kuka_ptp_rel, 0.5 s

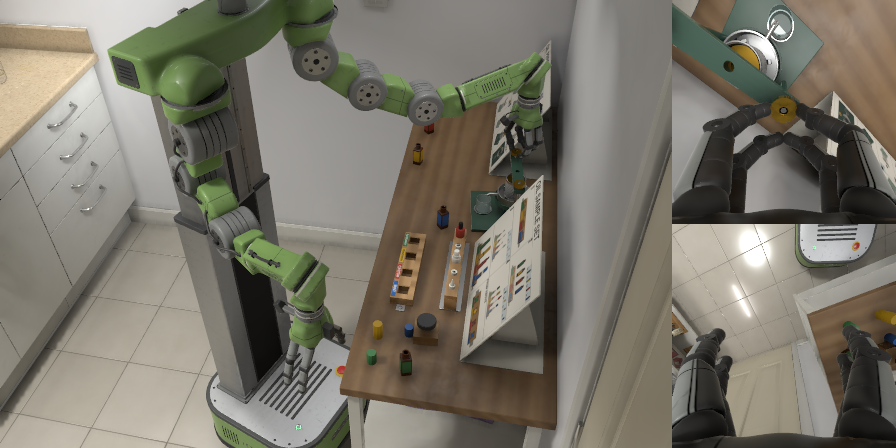R joints 20 -30 74 70 117 151 7, 414 -318 172, 0 0 -100, 0 100 0, 126, tips 18 -74 147, 18 74 147, -18 74 147, -18 -74 147. L joints 44 48 3 55 130 134 58, 498 605 176, 0 0 -100, -88 47 0, 23, tips 18 18 146, 18 -20 147, -18 -7 142, -18 7 142. Torso joints 808. Base. Camera 1014 -1020 1350, -45 61 -66, 83 55 -6

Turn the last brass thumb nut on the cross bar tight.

R: PTP_REL {A1 -0.01, A2 -0.29, A3 0.67, A4 -0.19, A5 -0.38, A6 0.44, A7 -0.36}
L: PTP_REL {A1 -1.63, A2 -3.32, A3 4.62, A4 -0.40, A5 -0.64, A6 1.16, A7 -58.44}
L: GRIP(8.2)
SET_torso({t1 -2.2})
